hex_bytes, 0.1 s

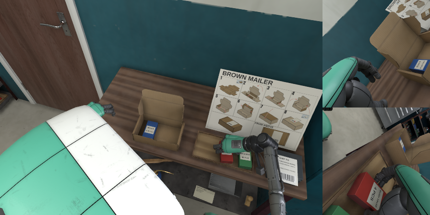R 285 927 467, 4 94 33, -99 0 11, 56, tips 15 12 124, 24 82 125, 6 83 125, -10 40 66, -21 39 59. L -236 784 550, 22 88 41, -69 44 -58, 43, tips 15 -17 124, 23 -75 125, 6 -76 125, -10 -40 66, -21 -39 60. Base. Camera 1737, -1 79 61, 100 1 0

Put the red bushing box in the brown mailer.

800800800800800800A7380081F8008007D68008007D68018008008008008008008008008008008008008E5800800800800800800800800800800800800800800800800800800
